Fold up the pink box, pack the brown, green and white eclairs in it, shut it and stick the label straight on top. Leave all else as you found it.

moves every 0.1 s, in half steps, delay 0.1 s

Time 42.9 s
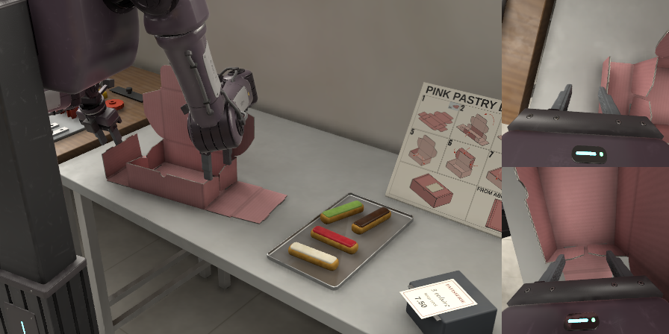C529 R473699594500600501550499586079e478630515 L398702640517594530587500450050e362632538

L552454469509500496500
L561458465510500493500
L567474460510500493500
L573488457508500494500
L569506459509502496500
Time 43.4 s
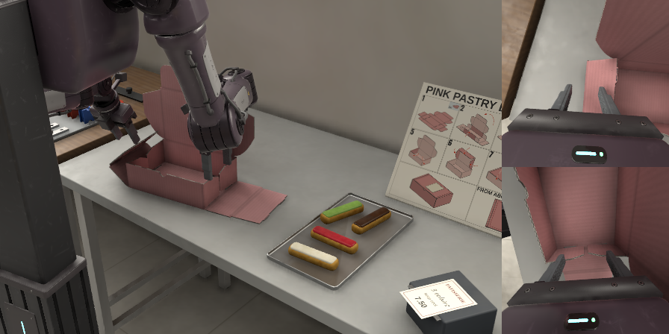C529 R473699594500600501550499586079e478630515 L412693632522590538587500450050e358631532

L563522464509502496488
L537536476
L514548491496500502500
L504554503489500510500
L504552514485500516500
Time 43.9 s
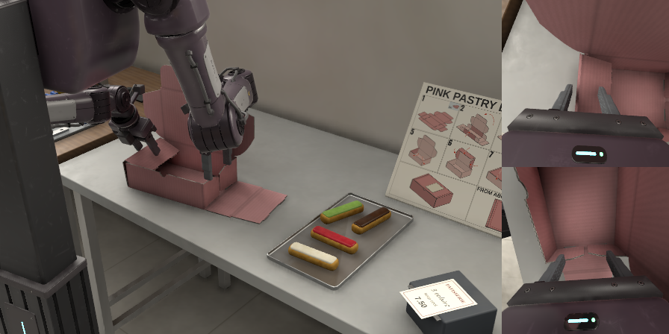C529 R473699594500600501550499586079e478630515 L424701624523588541587500450038e360631534

L506548517484500518500
L507542514483498519500
L503534507486498518500
L499524503491500513462
L494514501495500509500
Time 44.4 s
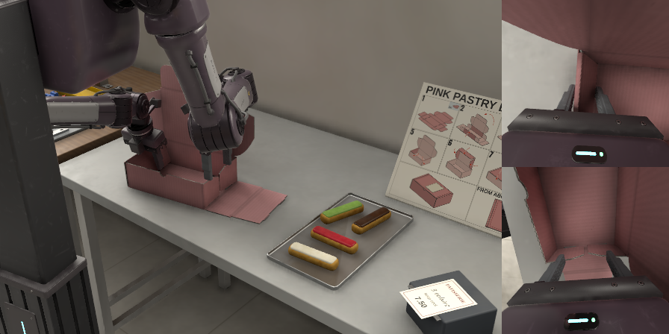C529 R473699594500600501550499586079e478630515 L426712627509595529586507450038e366633546

L493504503
L493500503496500497500
L492500506493500490500
L494498505494500487500
L494496505494498487500
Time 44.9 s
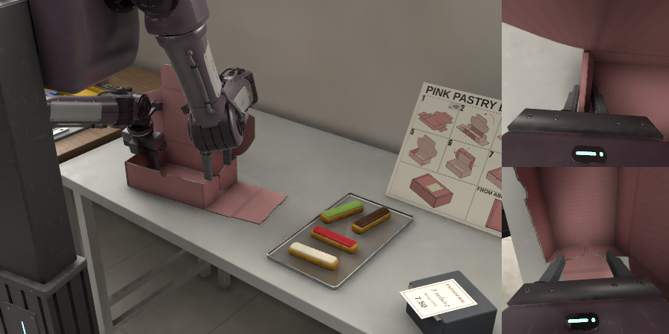C529 R473699594500600501550499586079e478630515 L425714628511597524586503449013e368633546

L495498504497498493500
hold
hold
hold
hold
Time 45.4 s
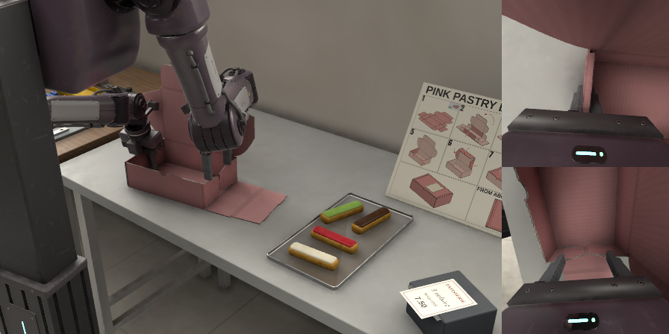C529 R473699594500600501550499586079e478630515 L424714628512597523587501450008e369633546

hold
hold
L497494504497500493510
hold
L495492504497500495500
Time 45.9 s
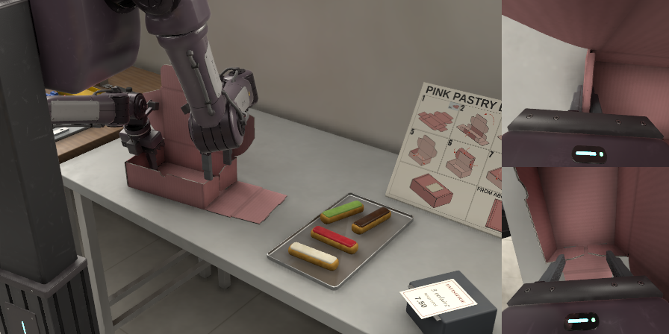C529 R473699594500600501550499586079e478630515 L424714628513597523587500450008e369633546

hold
hold
L497498504507500497500
L495496509521500501500
L494492510527500501500
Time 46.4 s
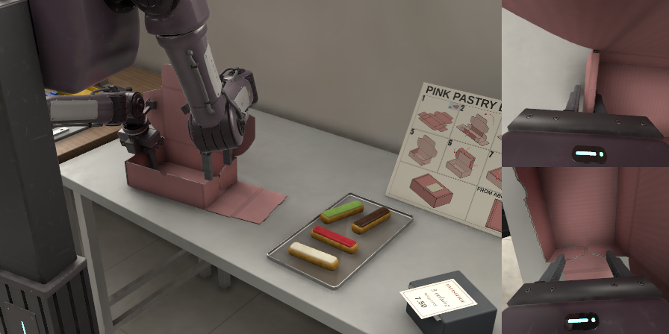C529 R473699594500600501550499586079e478630515 L424714628514596526586501450019e367633544

L494490511529500495500
L494498511525500493500
L494506510523500493500
L493512508517500499500
L492522506
